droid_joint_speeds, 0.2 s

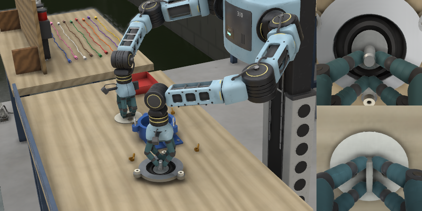R joints 81 34 -101 84 -96 73 -38, 514 -153 22, -1 0 -100, -1 -100 0, 2, tips 19 -9 131, 19 10 131, -19 9 131, -19 -9 130. L joints 70 46 -82 83 -103 81 7, 529 254 36, 0 0 -100, 87 -50 0, 8, tips 19 12 130, 19 -12 131, -19 -5 130, -19 4 130. Torso joints 730. Base. Camera 1001 1622 907, -30 -86 -42, -93 35 -6

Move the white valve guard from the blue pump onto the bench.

[0.00, -0.01, 0.00, -0.02, 0.00, 0.00, -0.01, 1.00, 0.000, -0.036, 0.020, 0.000, 0.051, 0.033, 0.000, 0.049, 0.035, 0.000, -0.048, 0.030, 0.00, 0.00, 0.00, 0.00, 0.00, 0.00, 0.00, 1.00, 0.000, 0.000, 0.000, 0.000, 0.000, 0.000, 0.000, 0.000, 0.000, 0.000, 0.000, 0.000, 0.000, 0.000, 0.000, 0.00]
